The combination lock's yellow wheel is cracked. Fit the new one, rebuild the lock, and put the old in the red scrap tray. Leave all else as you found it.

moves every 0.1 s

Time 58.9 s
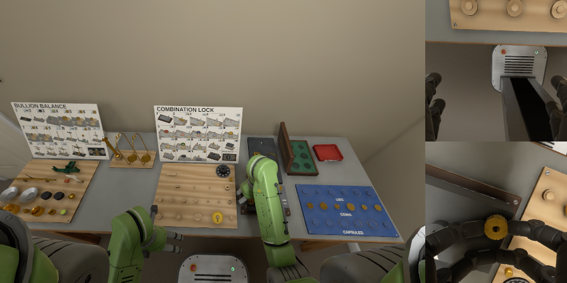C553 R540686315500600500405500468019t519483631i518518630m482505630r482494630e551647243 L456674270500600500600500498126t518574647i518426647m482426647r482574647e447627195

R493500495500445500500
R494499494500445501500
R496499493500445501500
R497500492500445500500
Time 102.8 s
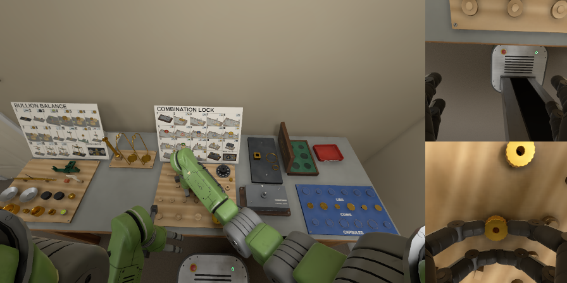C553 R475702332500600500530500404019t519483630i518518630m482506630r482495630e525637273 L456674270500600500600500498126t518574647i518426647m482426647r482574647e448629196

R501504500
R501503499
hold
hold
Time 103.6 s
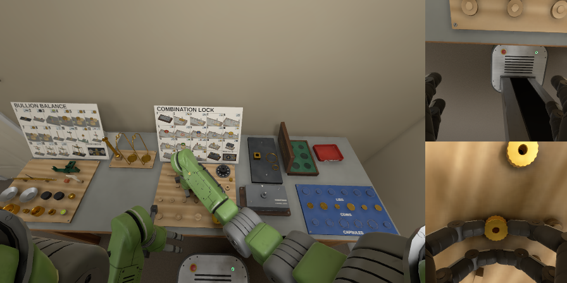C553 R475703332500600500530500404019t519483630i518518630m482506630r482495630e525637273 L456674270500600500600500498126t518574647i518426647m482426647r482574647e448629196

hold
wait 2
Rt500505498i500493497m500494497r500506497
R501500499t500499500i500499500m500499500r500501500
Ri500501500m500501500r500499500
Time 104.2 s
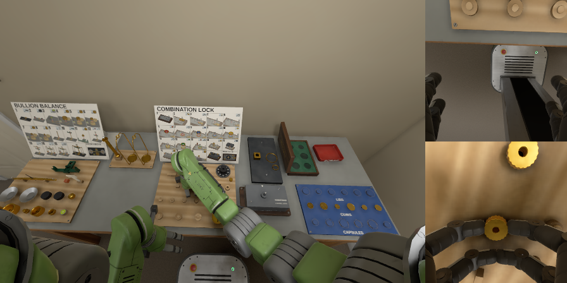C553 R476703332500600500530500404021t519482631i518519631m482506630r482494631e525637273 L456674270500600500600500498126t518574647i518426647m482426647r482574647e448629196

Rt500499500i500501500m500501500r500499500
Rt500498499i500502499m500502499r500498499
Rt500497499i500502499m500502499r500498499
Rt500493500i500508500m500512500r500488500
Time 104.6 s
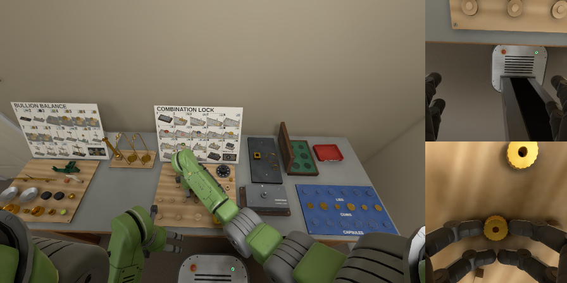C553 R476703332500600500530500404027t519479630i518521630m482509630r482491630e525637273 L456674270500600500600500498126t518574647i518426647m482426647r482574647e448629196

Rm500515500r500484500
Rt499498500i500504500m500513500
Rt499501500i500499500m500507501r500493500
Ri500497500
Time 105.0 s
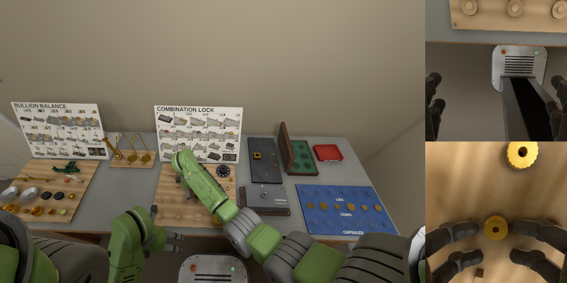C553 R476703332500600500530500404035t518475630i518526631m482523630r482477630e525637273 L456674270500600500600500498126t518574647i518426647m482426647r482574647e448629196

R500495499e500507499 Le500507502
R500488499
R504482498t500496500i500504500m500505500r500494500
R511477498500501500500t500491503i500510504m500511504r500489504
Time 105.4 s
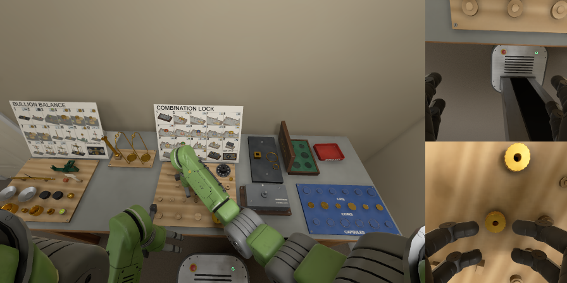C553 R477696332500600500530500404037t518473631i518526631m482526631r482474631e526637272 L456672270500600500600500498126t518574647i518426647m482426647r482574647e448629196

R521480496500503500500t500488508i500515511m500515511r500485511
R529482495500504500500t500485515i500514514m500514514r500486514
R535486493500504500500t500483512i500517511m500517511r500483511
R537488493499504500500t500482506i500517505m500517505r500483505
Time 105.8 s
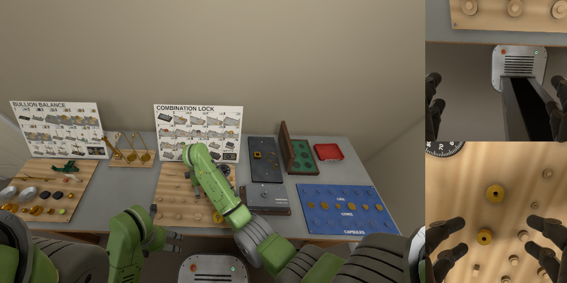C553 R489689329499600501524501403079t518453646i518547646m482547646r482453646e532639268 L456672270500600500600500498126t518574647i518426647m482426647r482574647e448629196

R538489493499504499500t500483502i500518502m500518502r500483502
R538489493499504499500t500488500m500512500
R538490493500504499500
R537490493500504499500
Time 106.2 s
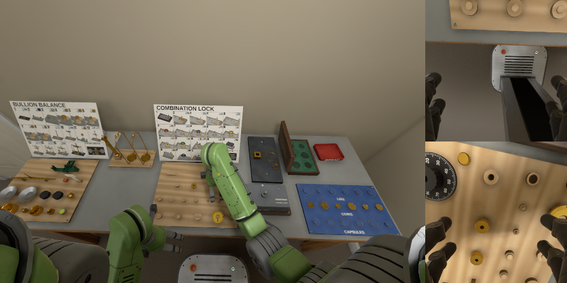C553 R505684327499600501518501402108t518438647i518562647m482562647r482439647e540641262 L456672270500600500600500498126t518574647i518426647m482426647r482574647e448629196

R537490493499504499500r500499500
R537490493499504499500
R538490493499504499500
R538490493500504499500
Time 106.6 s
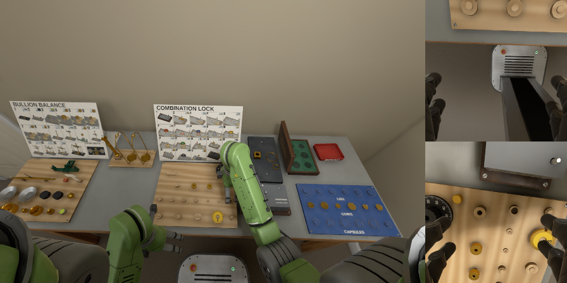C553 R521679324499600500512500401108t518438647i518562647m482562647r482438647e546640256 L456672270500600500600500498126t518574647i518426647m482426647r482574647e448629196

R537490493500504499500e510491486 Le500501500
R538491493499504499500
R538492493499504499500
R538494493500504499500
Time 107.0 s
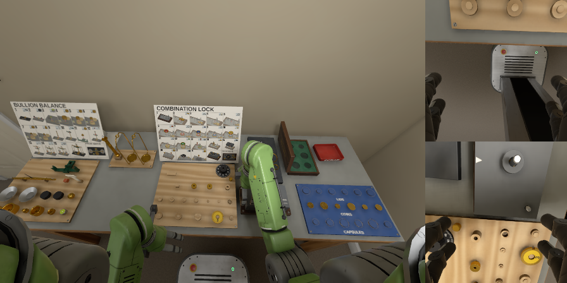C553 R537676321499600500507500400108t518438647i518562647m482562647r482438647e550638250 L456673270500600500600500498126t518574647i518426647m482426647r482574647e448630197

R538494493500503499500
R538495493500503500500
R536497493499504500500
R532499494499504499500
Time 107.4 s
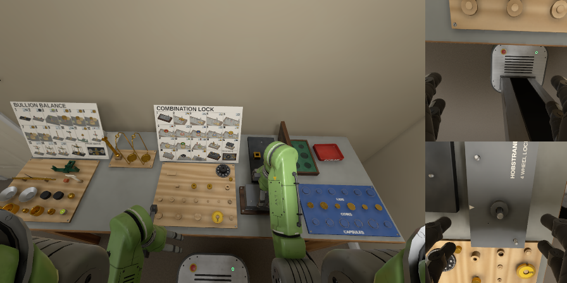C553 R553674318499600500501500400108t518438647i518562647m482562647r482438647e552636246 L456673270500600500600500498126t518574647i518426647m482426647r482574647e447630197

R526499495500504499500
R519500496500503499500
R511499498500502499500
R504500499
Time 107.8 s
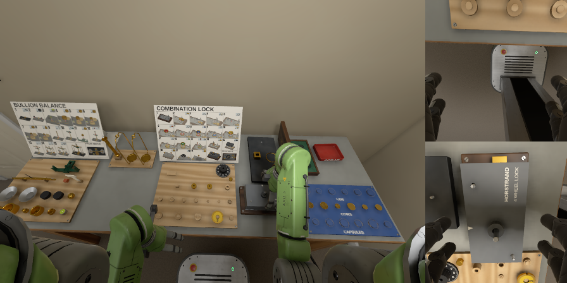C553 R560674317499600500497500400108t518438647i518562647m482562647r482438647e552636245 L456673270500600500600500498126t518574647i518426647m482426647r482574647e447630197

hold
R500500500
hold
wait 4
R499511501 Le500507502
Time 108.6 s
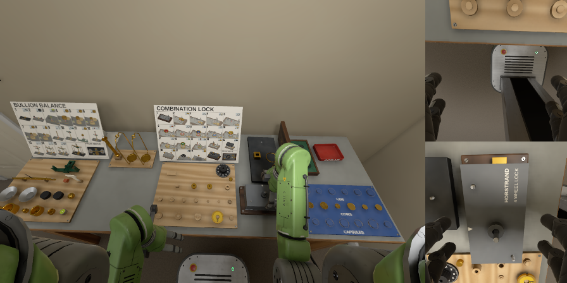C553 R560674317500600500497500400108t518438647i518562647m482562647r482438647e552636245 L456673270500600500600500498126t518574647i518426647m482426647r482574647e447630197

R499522501e500511498
R500527500
R500524500t500503500i500498500m500497500r500502500
R500521499t500509500i500493500m500492500r500508500
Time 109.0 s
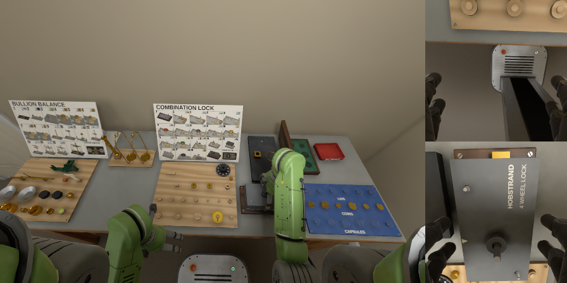C553 R560683317500600500497500400107t518439647i518562647m482561647r482439647e552639244 L456671270500600500600500498126t518574647i518426647m482426647r482574647e447630197

R500515499t500511500i500489500m500489500r500511500
R500508499t501500500i500498500m500498500r500502500
R500502500t500504501i500491501m500490501r500509501
Rt500512501i500481501m500479501r500520501
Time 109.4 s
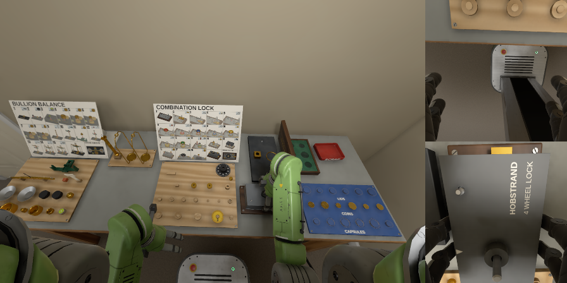C553 R560687317500600500497500400095t519445647i518555647m482555647r482445647e552640243 L456671270500600500600500498126t518574647i518426647m482426647r482574647e448630197

Rt500517500i500474500m500473500r500527500
Rm500474499
hold
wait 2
R500492500
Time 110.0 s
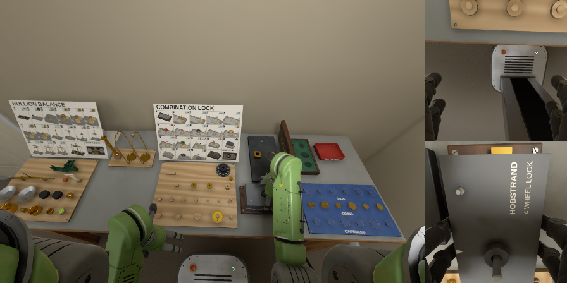C553 R560687317500600500497500400091t518447647i518553647m482553647r482447647e552640243 L456671270500600500600500498126t518574647i518426647m482426647r482574647e447630197

R500483500
R500475501
R500472500
R500470500
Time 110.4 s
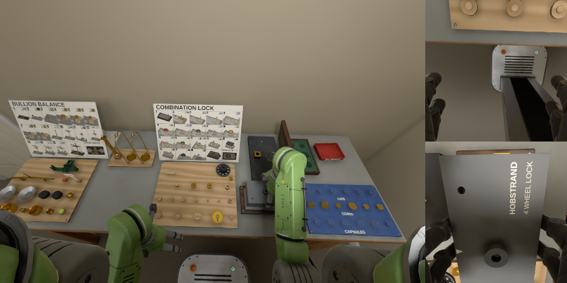C553 R560678317500600500497500400091t518447647i518553647m482553647r482447647e552637244 L456671270500600500600500498126t518574647i518426647m482426647r482574647e447630197

R500470499e500480503 Le500501500
R500471500
R497472501
R485477506
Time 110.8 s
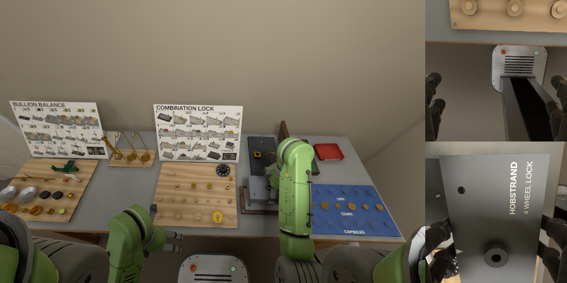C553 R560668318500600500497500400091t518447647i518553647m482553647r482447647e552630245 L456672270500600500600500498126t518574647i518426647m482426647r482574647e447631197

R472483512
R461492517
R455499520
R452503522
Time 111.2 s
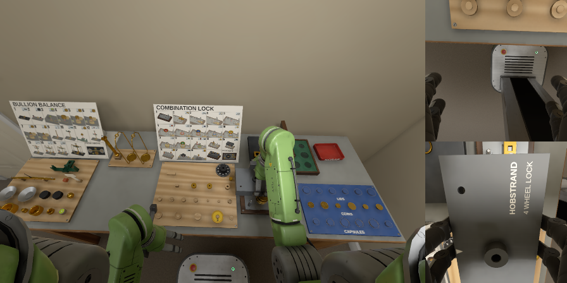C553 R544663324500600500497500400091t518447647i518553647m482553647r482447647e550627253 L456672270500600500600500498126t518574647i518426647m482426647r482574647e447631197

R452505522
R453509520
R454512520
R455514520
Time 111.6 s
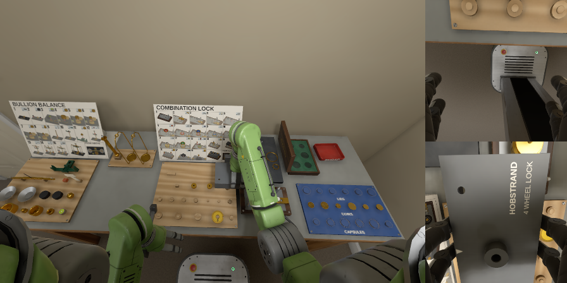C553 R524667333501600499497499400091t518447647i518553647m482553647r482447647e544631265 L456672270500600500600500498126t518574647i518426647m482426647r482574647e447631197

R455515520
R455516519e482482518 Le499500500
R455516519
R454516519
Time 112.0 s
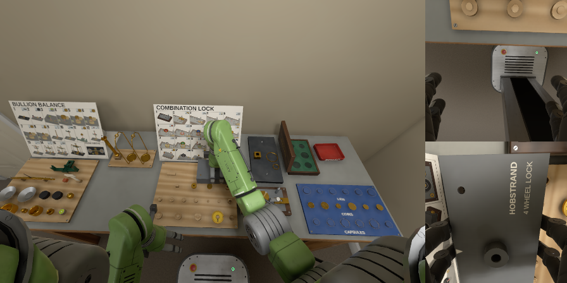C553 R504675342501600499497499400091t518447647i518553647m482553647r482447647e536627274 L456672270500600500600500498126t518574647i518426647m482426647r482574647e448631197

R455516520
R456516520
R459518519
R471523513
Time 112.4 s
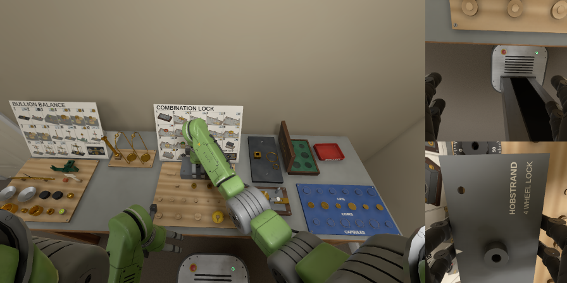C553 R485683350501600499497499400091t518447647i518553647m482553647r482447647e525624285 L456672270500600500600500498126t518574647i518426647m482426647r482574647e448631197

R484526506
R495520502
R500510500
hold
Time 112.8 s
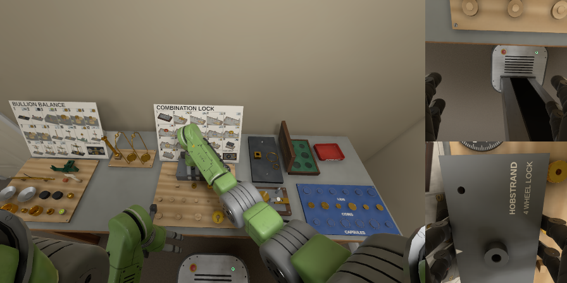C553 R481692352501600500497500400091t518447647i518553647m482553647r482447647e522624288 L456672270500600500600500498126t518574647i518426647m482426647r482574647e448631196

hold
hold
hold
R501500500t500508500i500488500m500487500r500513500
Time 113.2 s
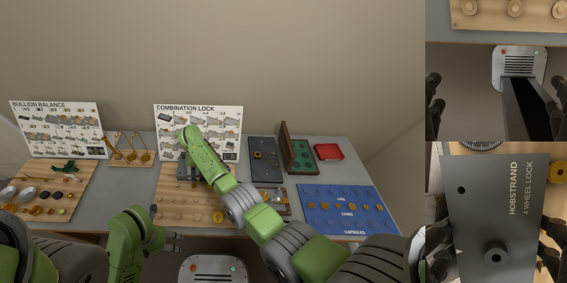C553 R481692352500600500497500400091t518447647i518553647m482553647r482447647e522624287 L456672270500600500600500498126t518574647i518426647m482426647r482574647e448631197

R501501499t500501500i500500501m500500501r500500501
R501500499t500499500i500501500m500501500r500499500
Rt500498500i500501500m500501500r500499500
Rt500498500i500501500m500501500r500499500
Rt500498500i500502500m500502500r500498500
Rt500497500i500503500m500504500r500496500
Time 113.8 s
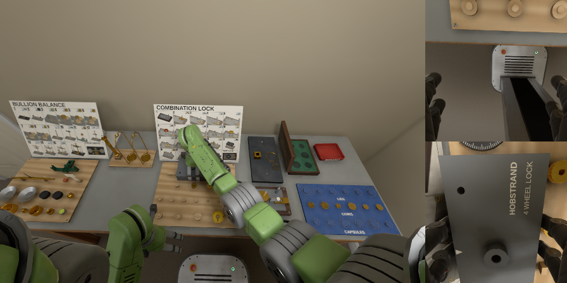C553 R481693353500600500497500400097t518444647i518556648m482556647r482444647e522624288 L456672270500600500600500498126t518574647i518426647m482426647r482574647e448631197

Rt500496500m500503500r500497500
hold
Ri500501499m500501499r500499499
R501499498i500501499
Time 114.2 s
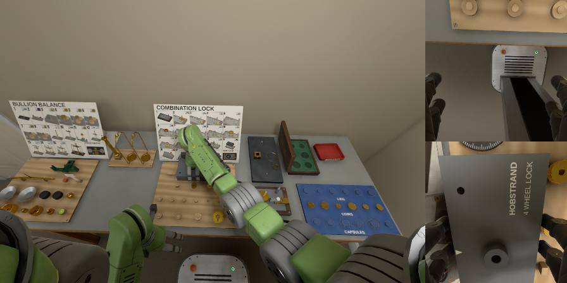C553 R481693353500600500497500400103t518440647i518558647m482559647r482441647e522624288 L456672270500600500600500498126t518574647i518426647m482426647r482574647e448631197

Ri500501499
R501499498i500501500m500501500
Ri500501500
hold
hold
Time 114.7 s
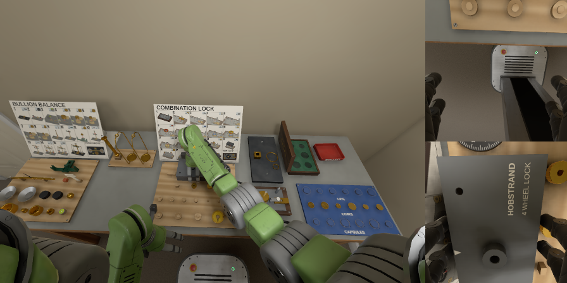C553 R481693352500600500497500400104t518440647i518560647m482560647r482440647e522624287 L456672270500600500600500498126t518574647i518426647m482426647r482574647e448631197

R501494499e500506500 Le500506502
R501488499e500505500
R501484499e500499500
R502480499t500503499i500497500m500497500r500503500
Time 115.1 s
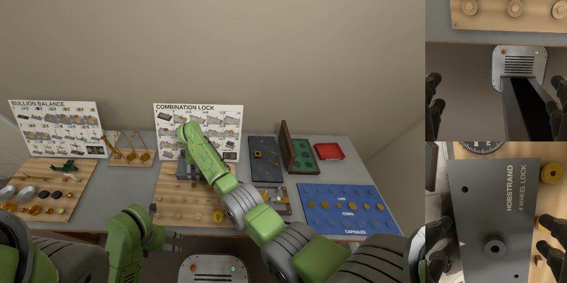C553 R481686352500600500497500400104t518440647i518560647m482560647r482441647e523624287 L456671270500600500600500498126t518574647i518426647m482426647r482574647e448632197

R513480493t500509499i500492500m500491500r500509500
R526482487t500512500i500488500m500488500r500512500
R537486482t500509500i500488500m500488500r500512500
R543490479t500506500i500488495m500488494r500512494
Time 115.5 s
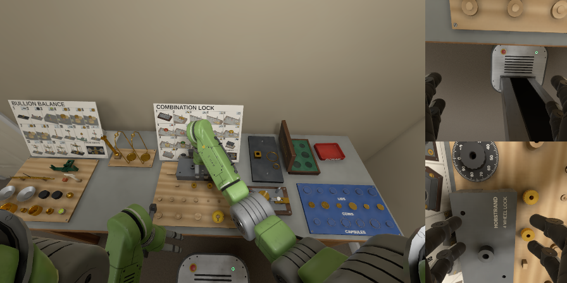C553 R493679347499600501497501400079t518452647i518547646m482547646r482454646e529627281 L456671270500600500600500498126t518574647i518426647m482426647r482574647e448631197

R546494478t500504500i500488490m500488490r500512489
R546495478t500505498i500487485m500487485r500513485
R546495478t500507494i500489489m500489490r500510490
R546494478t500508490i500497494m500496494r500504495
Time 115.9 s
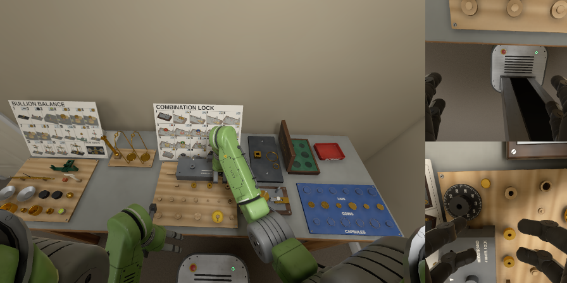C553 R512677338499600501497501400055t518460642i518530632m482530632r482470631e540631269 L456671270500600500600500498126t518574647i518426647m482426647r482574647e448632197

R546494478t500511487i500497498m500497498r500503498
R546495478t500510491
R546495478t500505501i500493498m500494498r500506498
R546495478t500494506i500499500m500499500r500501500
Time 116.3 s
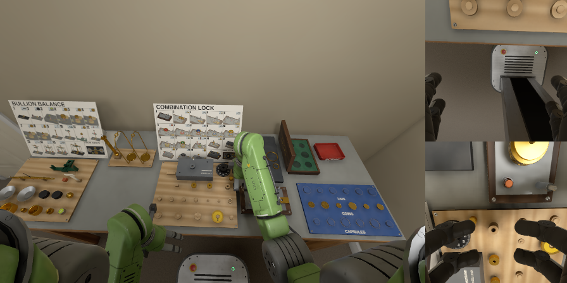C553 R532674329499600501497501400041t518470635i518526630m482527630r482474630e548632257 L456671270500600500600500498126t518574647i518426647m482426647r482574647e448632197

R546495478t500497500r500499501
R545496479t500502494m500502501
R543500480t500505494e506493478 Le500501500
R539504481t500501498i500498499m500498499r500503499
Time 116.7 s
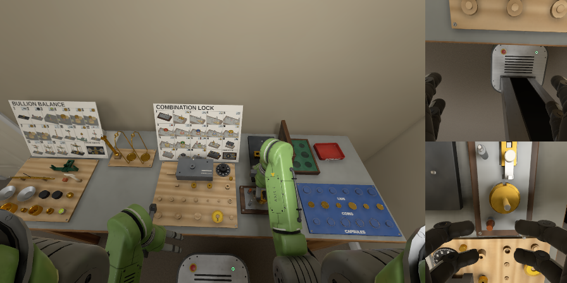C553 R550673320499600501497501400042t518470631i518528630m482528630r482472631e551630247 L456671270500600500600500498126t518574647i518426647m482426647r482574647e448632198

R528510486t500504499i500491497m500491497r500509497
R517513492t500502499i500501500m500501500r500499500
R508509497
Rm500505502
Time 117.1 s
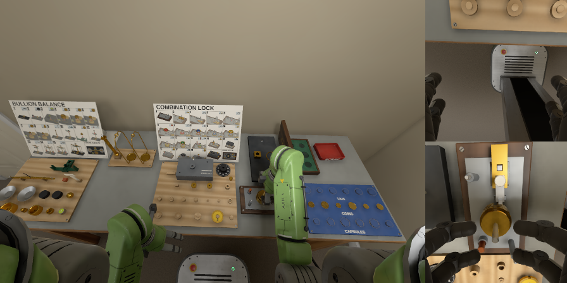C553 R557677317499600500497500400039t518472630i518527630m482527630r482473630e552631242 L456671270500600500600500498126t518574647i518426647m482426647r482574647e448632198

hold
hold
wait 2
R500501500
hold
